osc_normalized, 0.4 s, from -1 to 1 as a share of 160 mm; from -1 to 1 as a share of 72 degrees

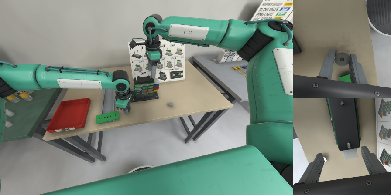R 595 -134 196, -1 -1 -100, 100 0 -1, 72. L 476 27 38, 0 0 -100, -90 44 0, 28. Base. Camera 134 -15 498, 67 -13 -73, -19 -98 0

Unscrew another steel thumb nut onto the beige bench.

[0.077, 0.229, -0.003, 0.002, -0.004, 0.000, -0.31, -0.014, 0.007, -0.122, 0.000, 0.000, 0.000, 1.00, 0.000, 0.000, 0.000]
